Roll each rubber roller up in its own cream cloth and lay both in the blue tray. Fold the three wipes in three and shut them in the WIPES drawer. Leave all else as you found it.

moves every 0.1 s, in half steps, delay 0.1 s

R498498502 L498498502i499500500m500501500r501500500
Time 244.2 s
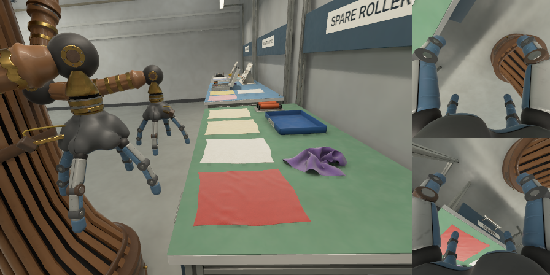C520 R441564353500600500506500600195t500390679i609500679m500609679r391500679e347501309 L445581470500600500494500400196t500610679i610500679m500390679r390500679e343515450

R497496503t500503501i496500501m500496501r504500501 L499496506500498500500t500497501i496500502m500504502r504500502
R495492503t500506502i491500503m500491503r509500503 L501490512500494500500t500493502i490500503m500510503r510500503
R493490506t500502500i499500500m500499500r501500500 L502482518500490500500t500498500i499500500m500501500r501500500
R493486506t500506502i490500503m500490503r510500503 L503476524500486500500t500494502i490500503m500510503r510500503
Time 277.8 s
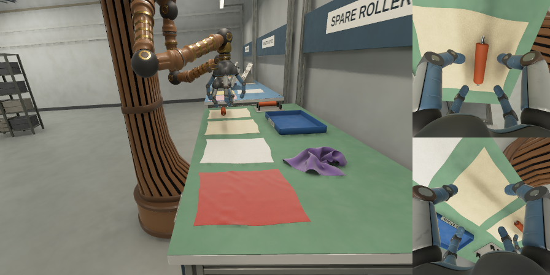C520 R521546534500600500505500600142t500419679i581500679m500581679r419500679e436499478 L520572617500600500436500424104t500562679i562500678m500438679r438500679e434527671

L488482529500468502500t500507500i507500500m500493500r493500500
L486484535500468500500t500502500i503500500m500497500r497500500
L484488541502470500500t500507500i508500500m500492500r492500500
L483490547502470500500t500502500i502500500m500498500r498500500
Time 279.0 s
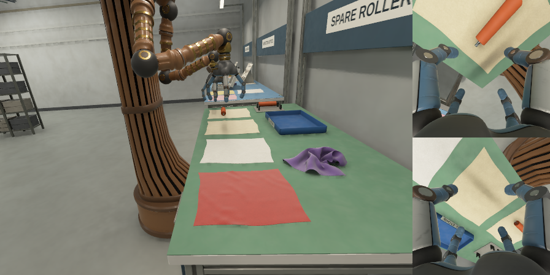C520 R521546534500600500505500600142t500419679i581500679m500581679r419500679e436499478 L509566644500600500494500400144t500582679i581500679m500419679r419500679e415526674

hold
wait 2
Lt500504501i509500500m500496501r490500500
Lt500512501i527500497m500488501r475500497
Lt500519501i542500491m500480501r454500489
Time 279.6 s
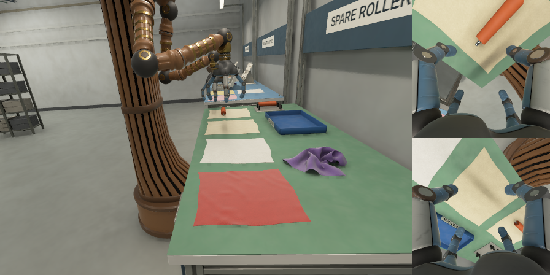C520 R521546534500600500505500600142t500419679i581500679m500581679r419500679e436499478 L509566644500600500494500400150t500585679i585500679m500415679r415500679e414525674

Lt500521499i551500479m500480499r454500483
Lt500512499i536500482r468500485
Lt500506499i520500487m500494499r485500490
Li507500495r490500492
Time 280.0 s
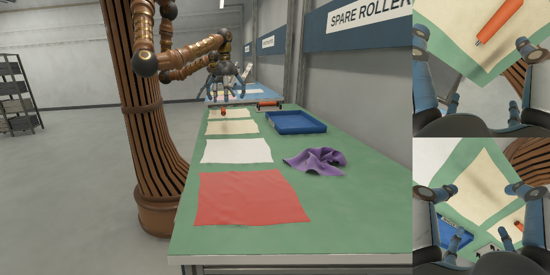C520 R521546534500600500505500600142t500419679i581500679m500581679r419500679e436499478 L509566644500600500494500400196t500609679i639500663m500393679r364500665e414525674

hold
Ri501500500r499500500
Rt500496501i510500500m500505501r490500500
Rt500486502i529500498m500514502r471500498
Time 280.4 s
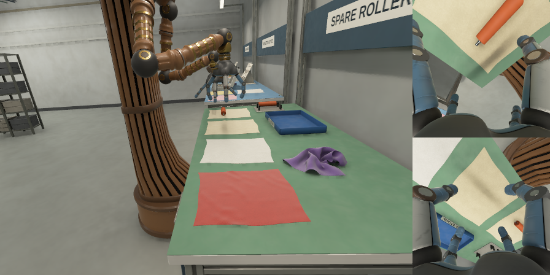C520 R521546534500600500505500600142t500419679i581500679m500581679r419500679e436499478 L509566644500600500494500400196t500610679i646500658m500390679r354500658e414525674

Rt500479501i543500492m500523501r457500492
Rt500478499i552500480m500523499r448500480
Rt500488499i535500483r465500483
Rt500491499i521500486r479500486
